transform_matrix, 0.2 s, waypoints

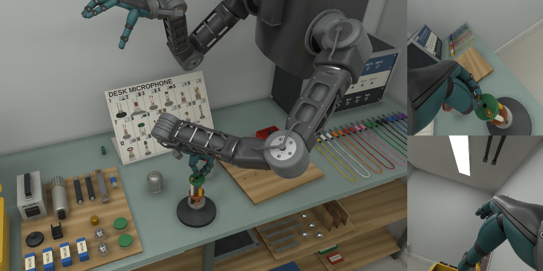R 582 -62 629, 76 30 -57, 61 -7 79, 96, tips 15 -12 123, 21 106 124, 4 106 125, -13 107 122. L 378 110 184, 1 0 -100, 100 -1 1, 4, tips 15 -36 124, 24 -56 125, 6 -53 125, -10 -43 56. Base. Camera 734 885 1009, -33 -71 -62, -91 41 2
right matrix: -0.200 0.614 0.764 0.582 0.950 -0.069 0.305 -0.062 0.239 0.787 -0.569 0.629; gripper: 0.096; thumb: 0.015 -0.012 0.123; index: 0.021 0.106 0.124; middle: 0.004 0.106 0.125; ring: -0.013 0.107 0.122
left matrix: 0.010 1.000 0.007 0.378 1.000 -0.010 0.003 0.110 0.003 0.007 -1.000 0.184; gripper: 0.004; thumb: 0.015 -0.036 0.124; index: 0.024 -0.056 0.125; middle: 0.006 -0.053 0.125; ring: -0.010 -0.043 0.056
base: 0.000 0.000 0.000

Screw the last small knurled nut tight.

right matrix: -0.201 0.614 0.764 0.583 0.950 -0.069 0.305 -0.063 0.239 0.787 -0.569 0.629
left matrix: -0.037 0.999 0.007 0.377 0.999 0.037 0.004 0.110 0.004 0.007 -1.000 0.185; gripper: 0.008; thumb: 0.015 -0.033 0.124; index: 0.024 -0.060 0.125; middle: 0.006 -0.056 0.125; ring: -0.010 -0.042 0.056
